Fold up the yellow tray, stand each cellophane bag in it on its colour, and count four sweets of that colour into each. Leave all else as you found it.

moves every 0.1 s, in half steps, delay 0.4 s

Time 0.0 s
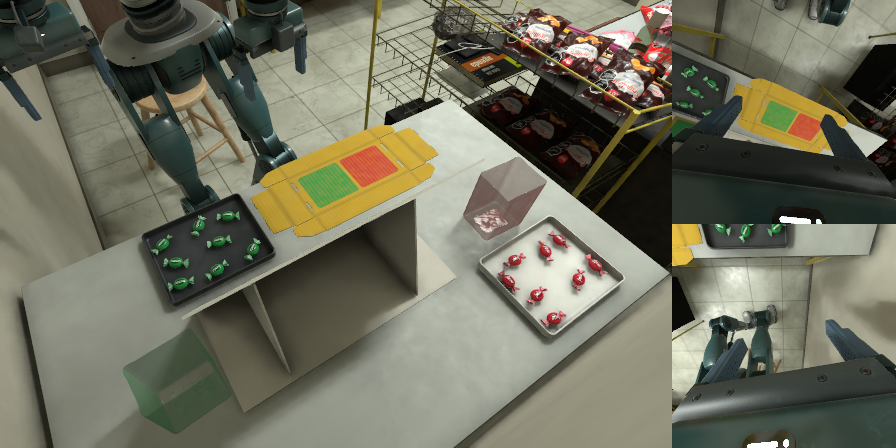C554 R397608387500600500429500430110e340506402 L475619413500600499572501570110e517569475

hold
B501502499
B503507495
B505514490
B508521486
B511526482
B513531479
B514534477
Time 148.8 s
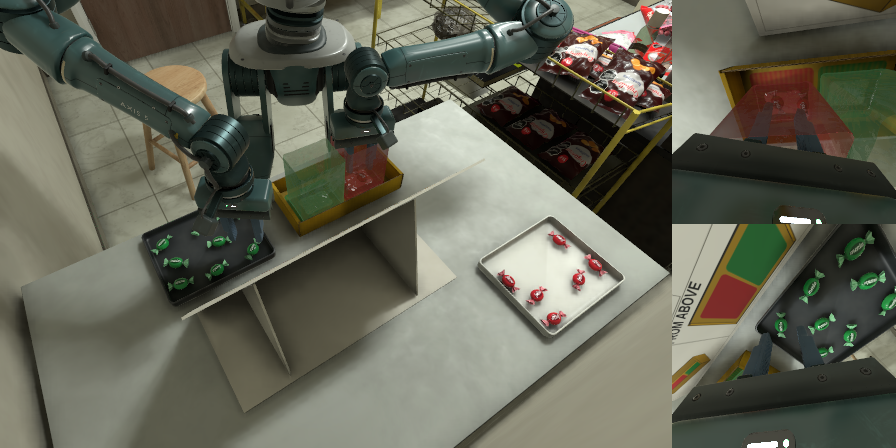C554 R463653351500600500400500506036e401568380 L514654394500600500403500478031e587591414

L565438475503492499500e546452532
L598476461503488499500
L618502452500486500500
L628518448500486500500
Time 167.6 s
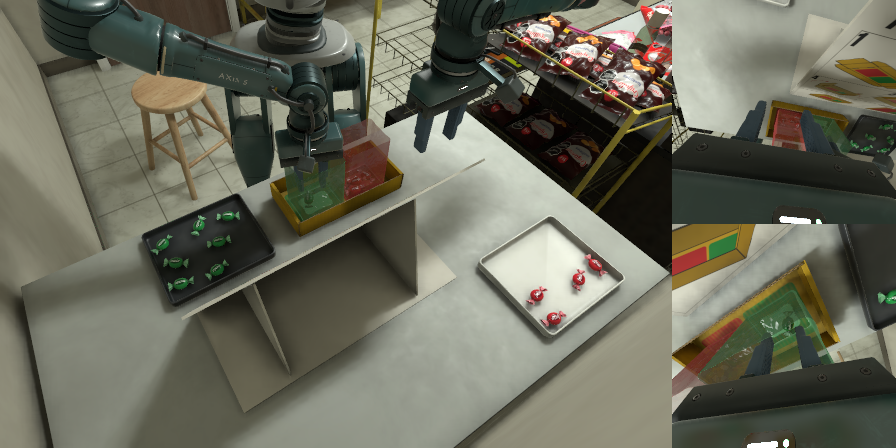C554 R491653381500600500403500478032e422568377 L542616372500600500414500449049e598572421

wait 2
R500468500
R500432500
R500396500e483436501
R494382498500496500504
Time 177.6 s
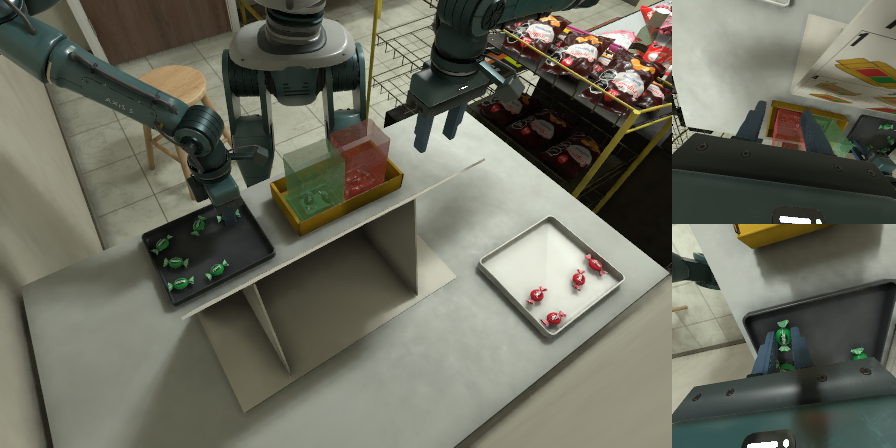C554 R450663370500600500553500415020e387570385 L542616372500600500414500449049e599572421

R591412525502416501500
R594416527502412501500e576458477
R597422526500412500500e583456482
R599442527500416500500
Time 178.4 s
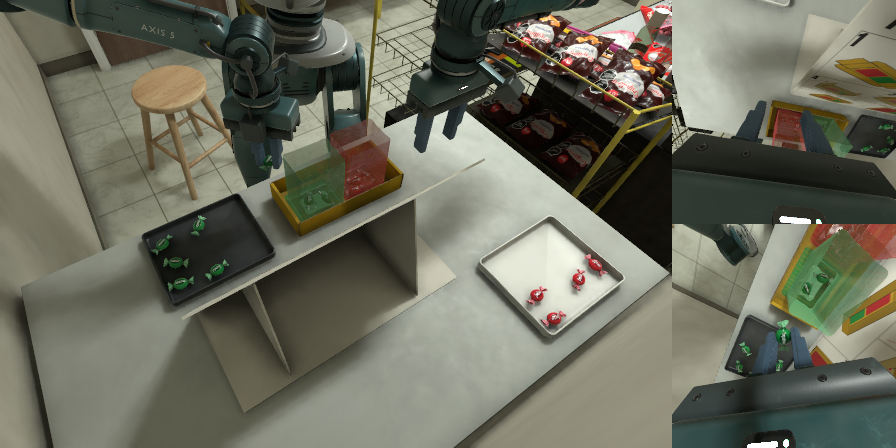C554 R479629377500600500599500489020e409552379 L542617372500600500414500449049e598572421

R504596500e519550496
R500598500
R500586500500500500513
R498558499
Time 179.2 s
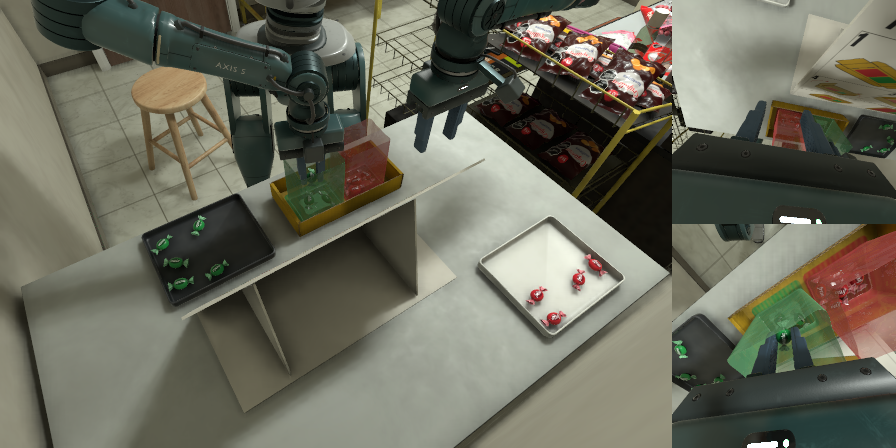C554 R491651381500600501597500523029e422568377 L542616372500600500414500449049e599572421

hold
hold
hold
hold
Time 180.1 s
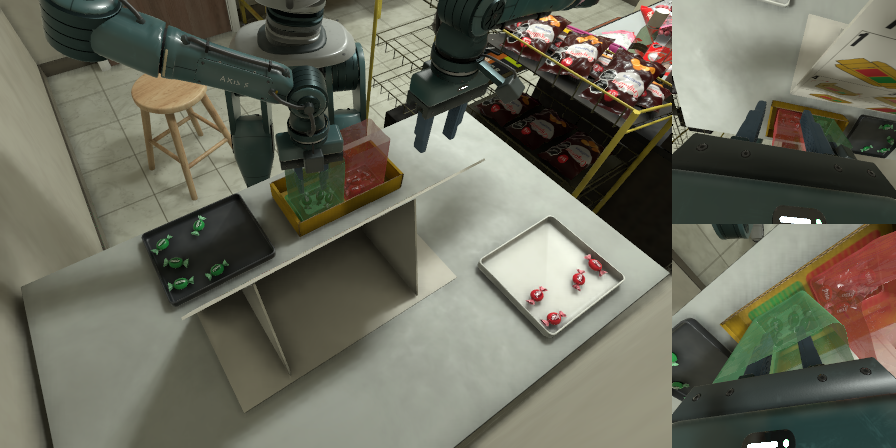C554 R491653381500600500597500523033e422567377 L542616372500600500414500449049e599572421

R471428493502506501500
R436468481502512501500
R406504469500516500500
R389536465500520500500e402512521
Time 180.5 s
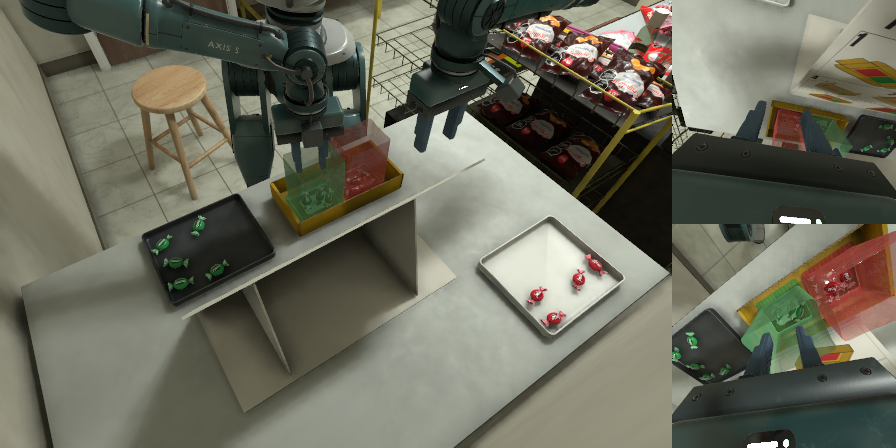C554 R491633381501600500597500523036e418555377 L542617372500600500414500449049e599572421

R389554465500520500500
R391564466500520500500
R393568467500520500500
R394568469499520502500
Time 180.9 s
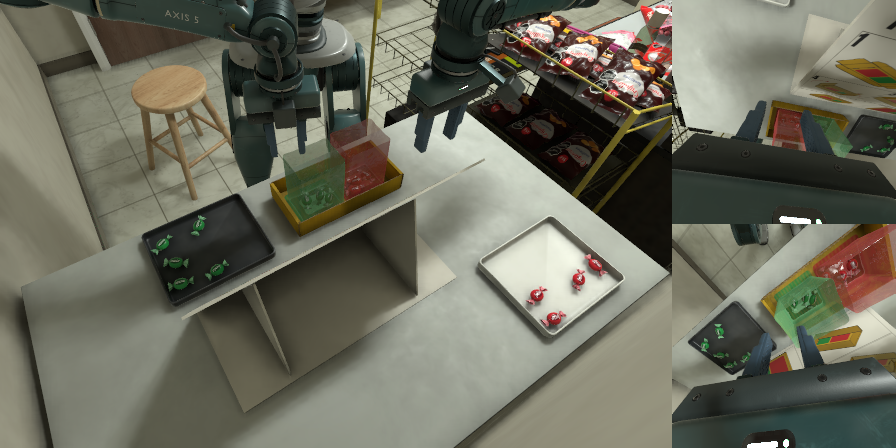C554 R476628376501600500599499514036e401554380 L542616372500600500414500449049e599572421

R397566468499520502500e437526536
R413556473499518502500e453516529
R435542480500512500500
R464524489500506500500
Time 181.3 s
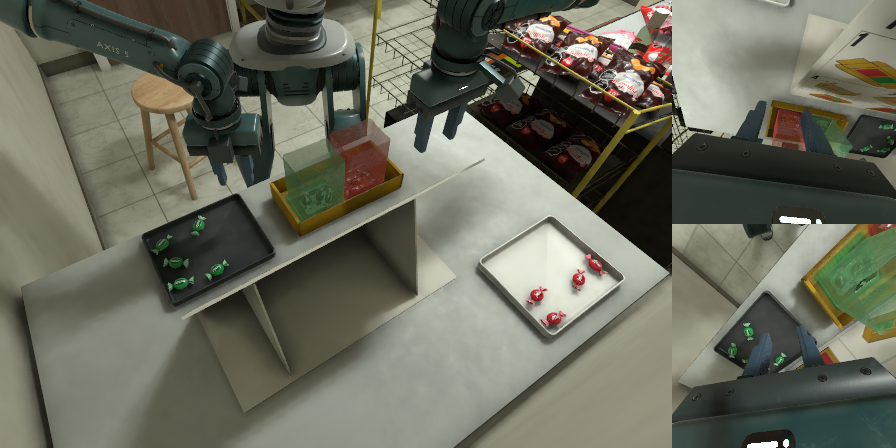C554 R454642369501600500600499499036e383561387 L542616372500600500414500449049e599572421

hold
hold
hold
R500498500
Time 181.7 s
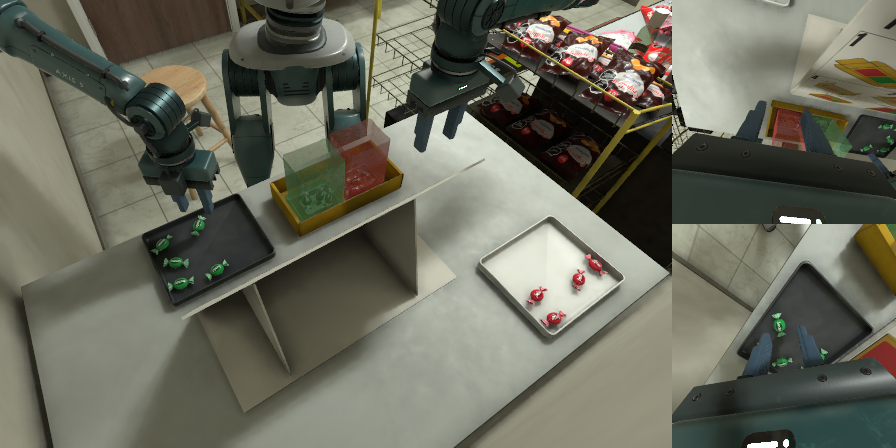C554 R437652364500600500599500488036e375564392 L542616372500600500414500449049e599572421

R500502500500502500495
R501520498500504500500
R503538499500508500500
R503550499500510500500
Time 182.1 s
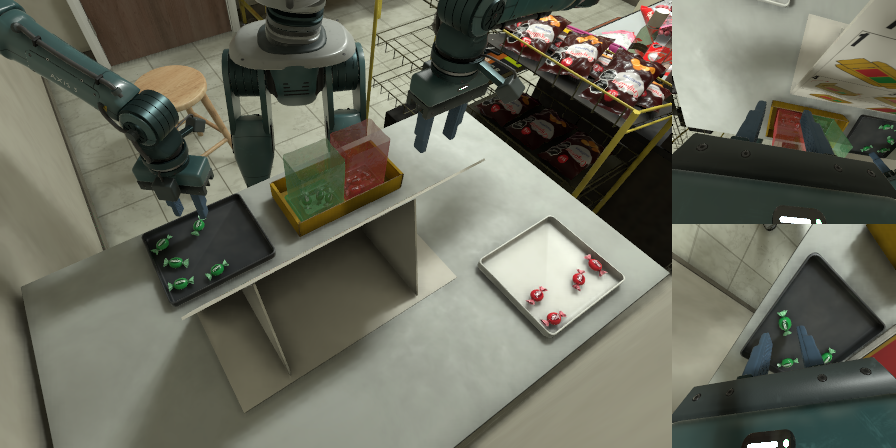C554 R437653364500600500599500487036e375564392 L542616372500600500414500449049e599572421

R503548499500510500496
R501532498
R500514500500502500496
hold
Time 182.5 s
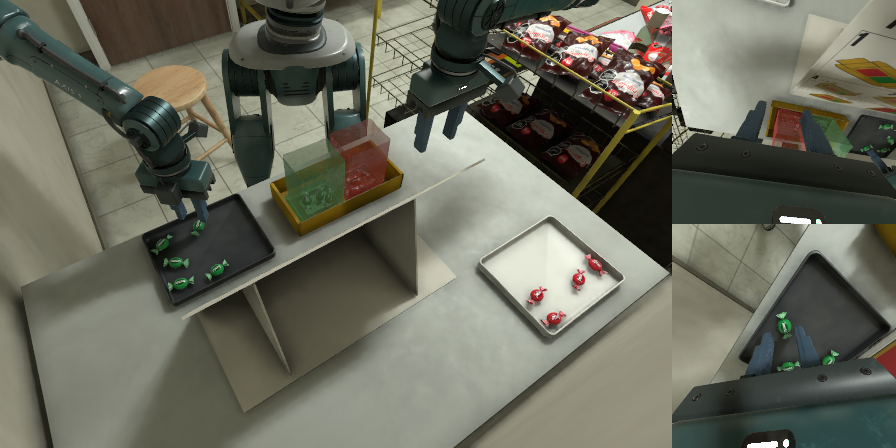C554 R437658364500600500599500483031e377568391 L542616372500600500414500449049e599572421

R500502500500500500496
R500500500
R500500500500500500496
R500494500
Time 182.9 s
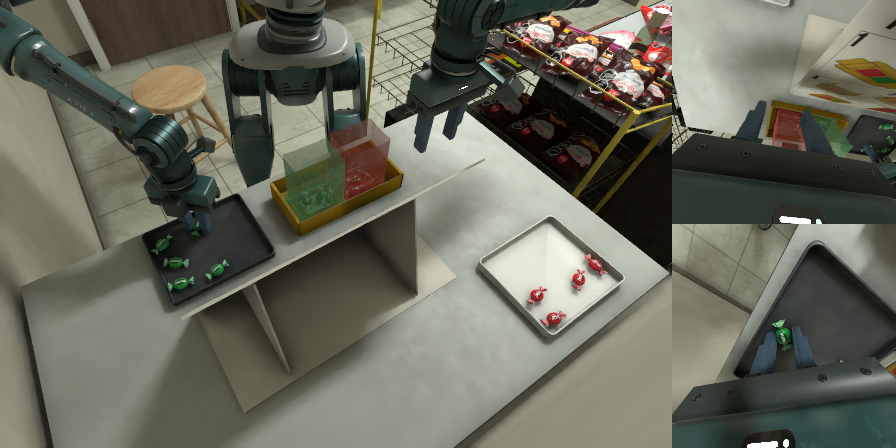C554 R437664364500600500598500480023e378570390 L542616372500600500414500449049e599572421

R502466501500500500496
R512434503500496500500
R545416515500490500500e512458489
R581412525500482500500e540454474
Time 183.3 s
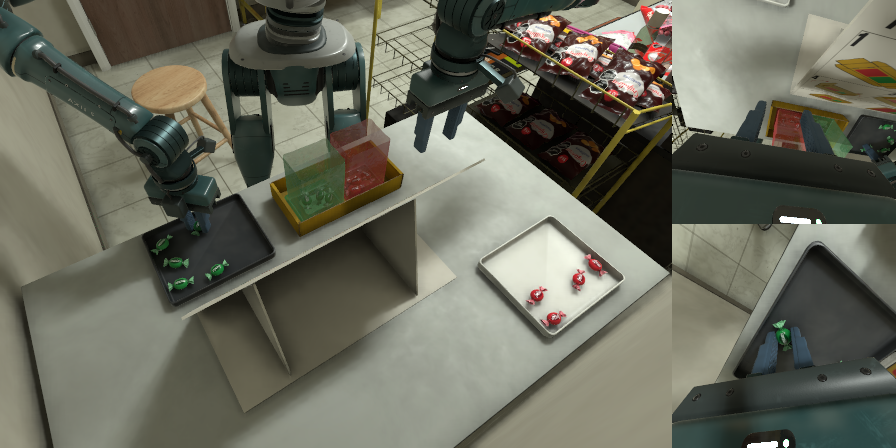C554 R437663364500600500598500480020e378570390 L542616372500600500414500449049e599572421

R604416533502476501500
R611422535502472501500
R614424537500472500500
R616426538500474500500e591462468
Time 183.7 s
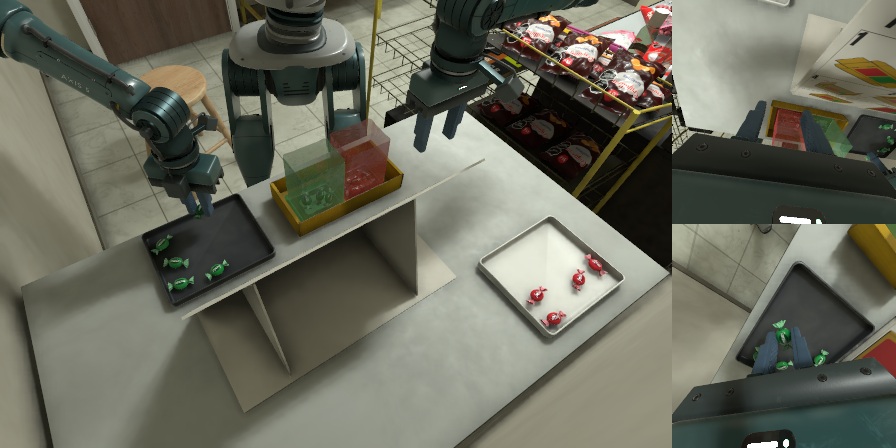C554 R446648366500600499599499487020e381562389 L542616372500600500414500449049e598571421

R620440538500474500500e605464472
R620458538500474500500
R598494532501478498500
R567528521501486498500
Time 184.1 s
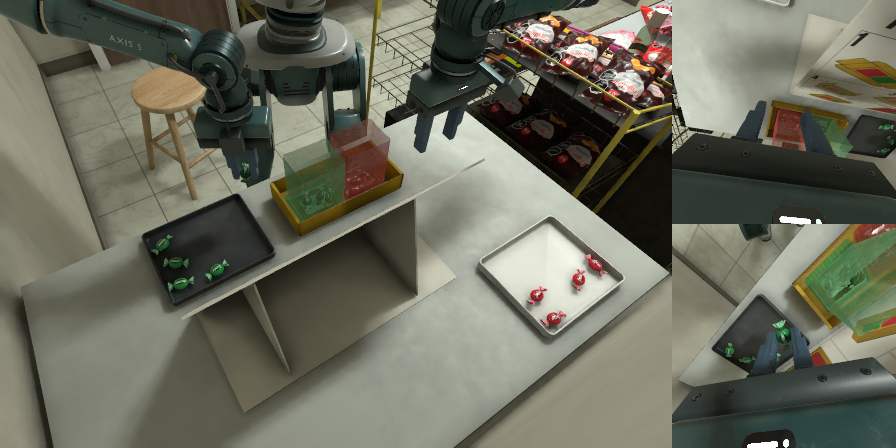C554 R469631374500600500600500506020e398555381 L542616372500600500414500449049e599572421

R534572510
R511600502
R500608500e517556496
R498596499498498499511e514546500
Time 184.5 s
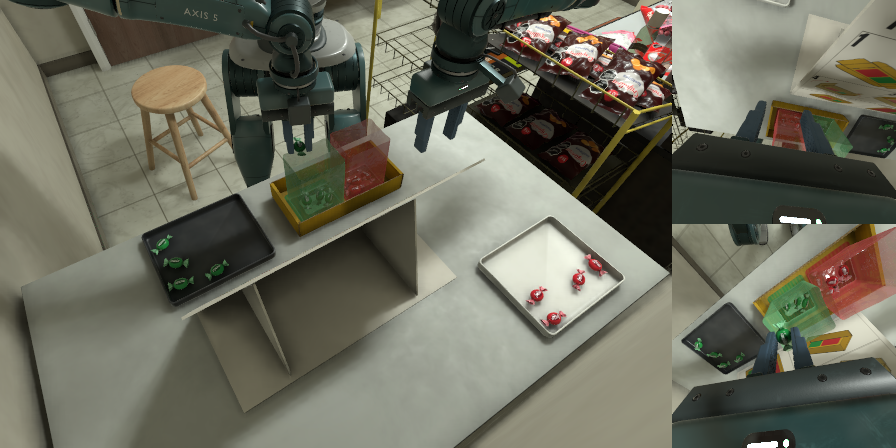C554 R490629380500600500598500522020e417555377 L542616372500600500414500449049e598572421

R500564500
R498532499500500500500
R498510499
R500504500
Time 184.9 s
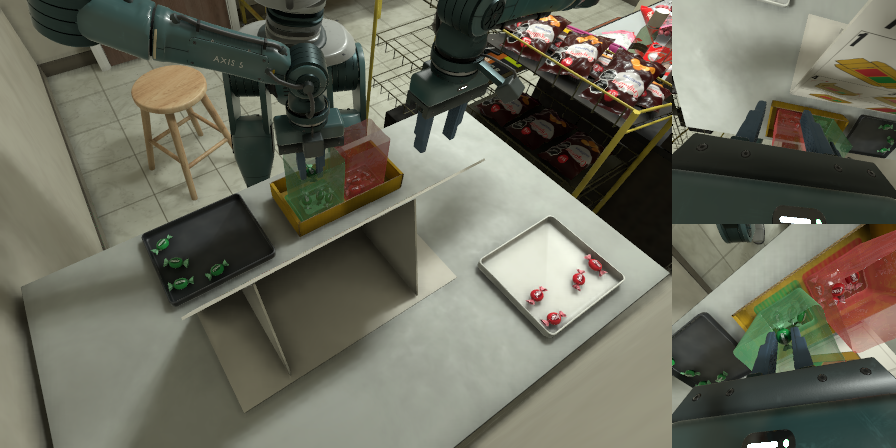C554 R491649381500600500597500523024e422566376 L542616372500600500414500449049e599572421

hold
R500500500
hold
R500494500 L500500500500500500540
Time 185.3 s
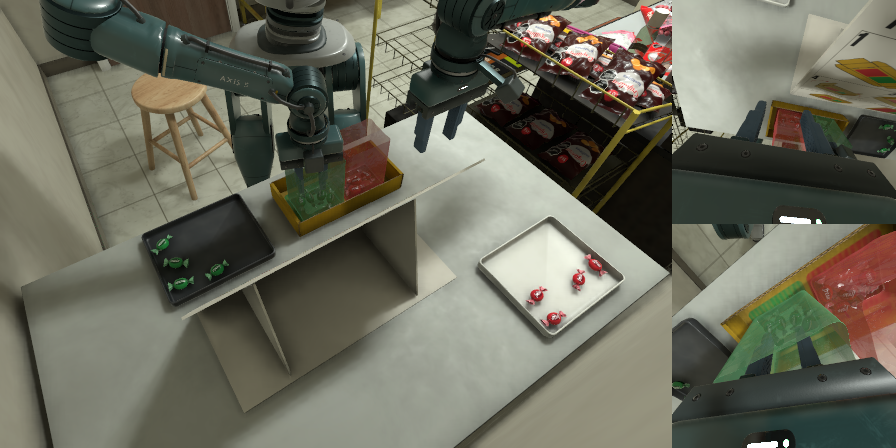C554 R491654381500600500597500523031e423568377 L542616372500600500414500449049e599572421

R500472500 L500500500500500500540
R500442500 L500500500500500500540
R500410500 L500500500500500500540
R499388502e486434503 L500500500500500500539
R500380512e484428506
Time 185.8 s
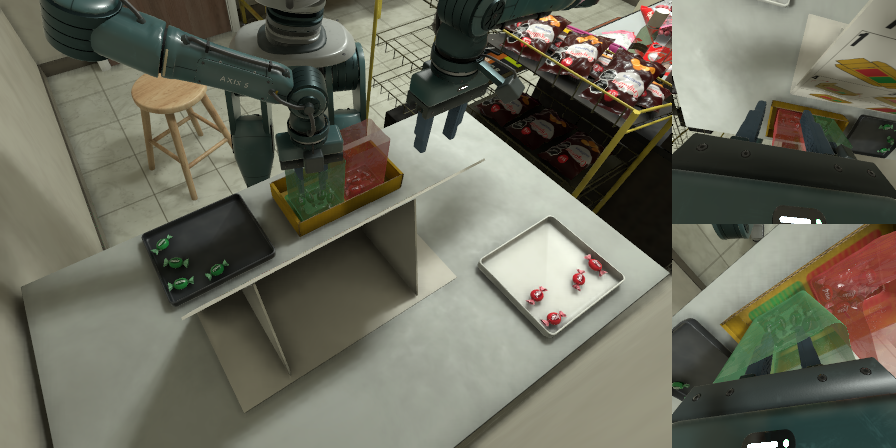C554 R491653381500600500597500523031e422567376 L542616372500600500414500449058e599572421

R498380522500500500540e485434509
R496386540500500500540e485438512
R494392551500500500540e489438514
R495412549502500501540e494450513
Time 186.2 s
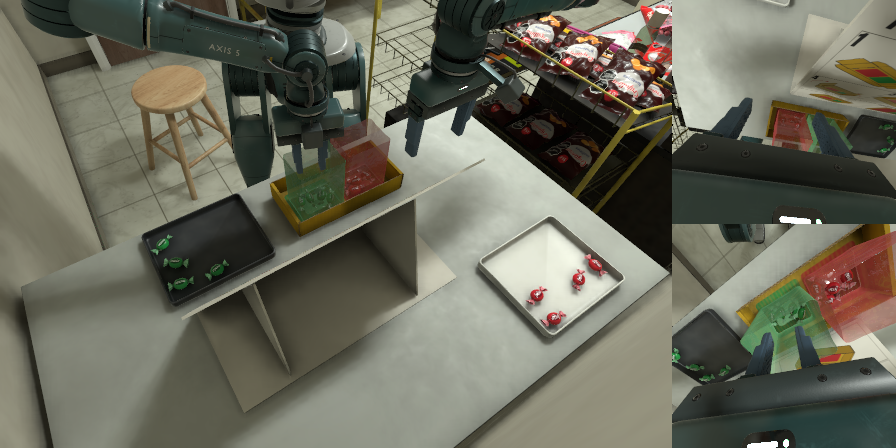C554 R491633381500600500597500523031e419555377 L542617372500600500414500449094e599572421

R496434536502500501540e500462512
R499466521502500501540
R500488507500500500540
hold
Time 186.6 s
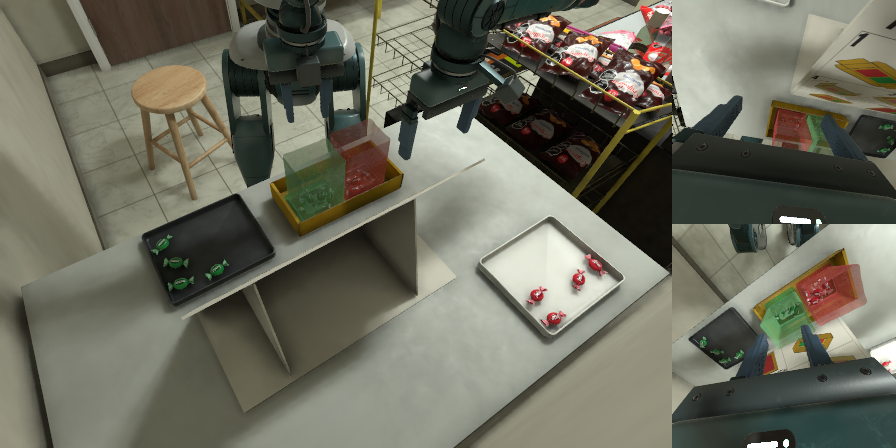C554 R490610390500600499597500523056e416542380 L542616372500600500414500449110e599572421

hold
hold
hold
hold
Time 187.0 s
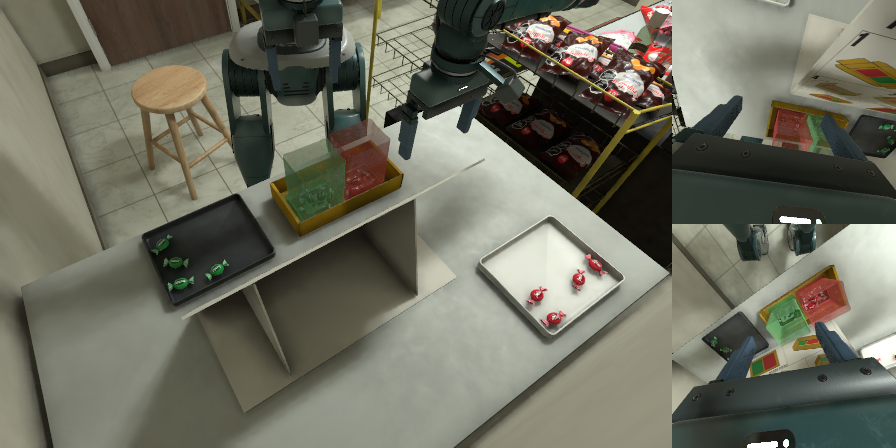C554 R490603393500600500597500523092e416540381 L542617372500600500414500449110e599572421

hold
hold
hold
hold
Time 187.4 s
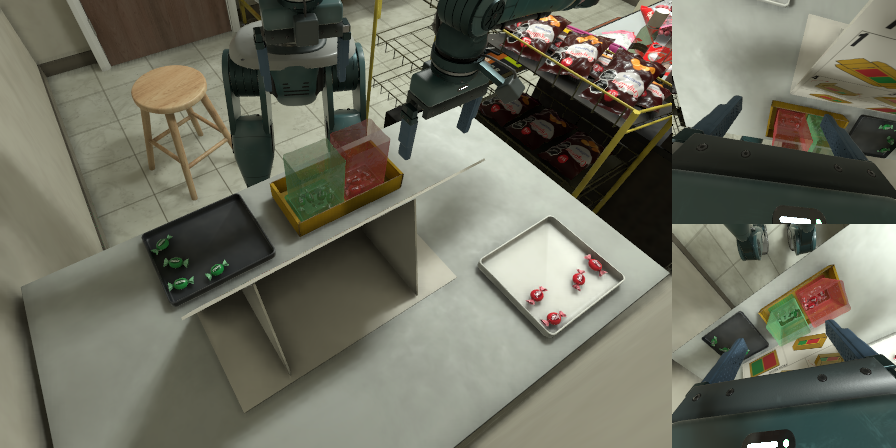C554 R490603393500600500597500523109e416540381 L542616372500600500414500449110e599572421

hold
hold
hold
hold
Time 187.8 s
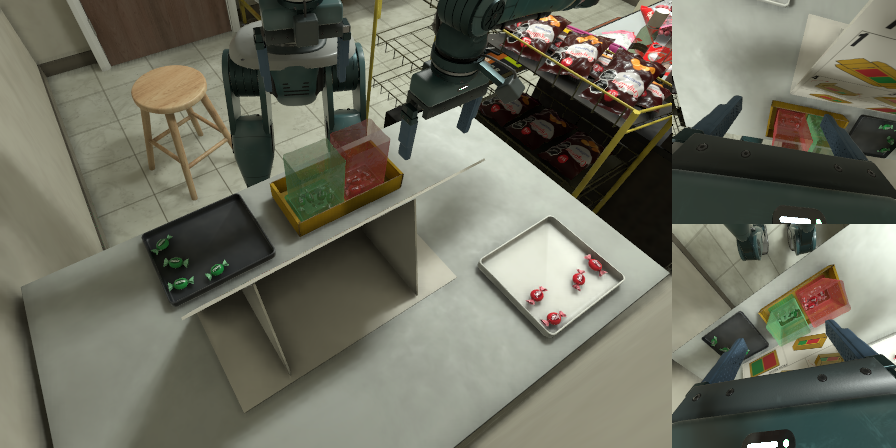C554 R490603393500600500597500523109e416540381 L542616372500600500414500449110e599572421

hold
hold
hold
hold
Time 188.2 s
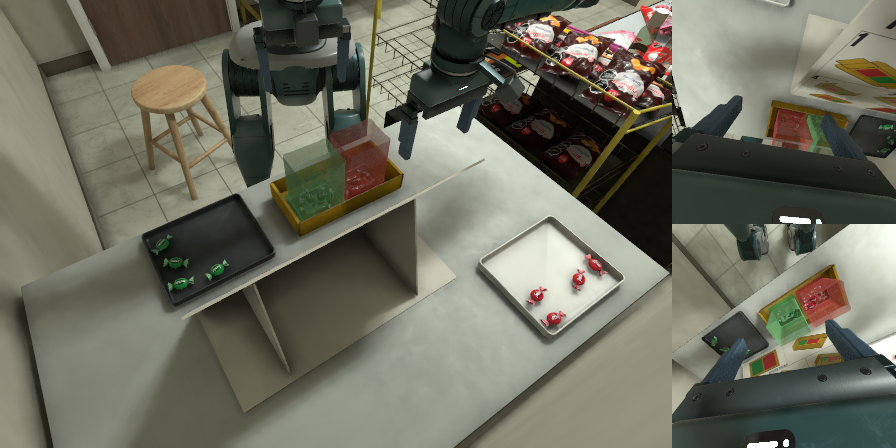C554 R490603393500600500597500523109e416540381 L542616372500600500414500449110e599572421

done
